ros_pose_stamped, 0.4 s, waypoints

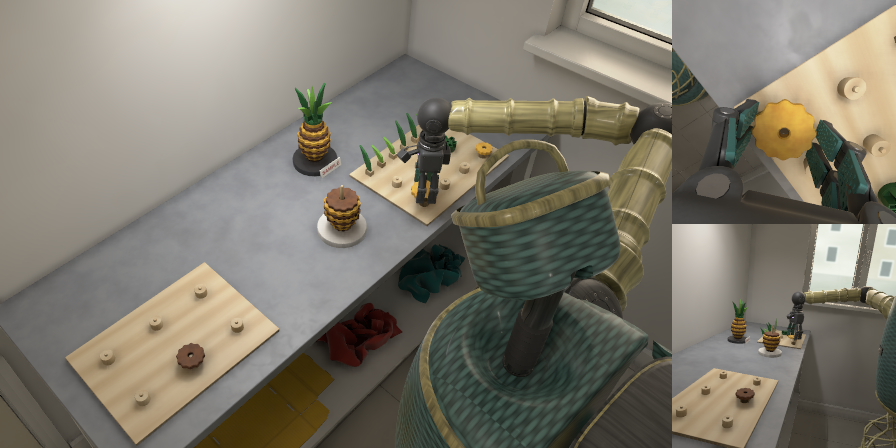R 616 -468 848, 0 1 -100, 72 -69 -1, 69. Base. Camera -132 499 1997, 51 -45 -73, -66 -75 -1
pose: {position: {x: 0.6156, y: -0.4679, z: 0.8479}, orientation: {x: -0.919, y: -0.394, z: -0.002, w: 0.006}}
gripper: {position: 0.0694}
base: {forward: 0.0000, left: 0.0000, turn_left: 0.000}

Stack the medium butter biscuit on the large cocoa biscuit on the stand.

pose: {position: {x: 0.6603, y: -0.3482, z: 0.9463}, orientation: {x: -0.904, y: -0.428, z: -0.003, w: 0.006}}
gripper: {position: 0.0663}
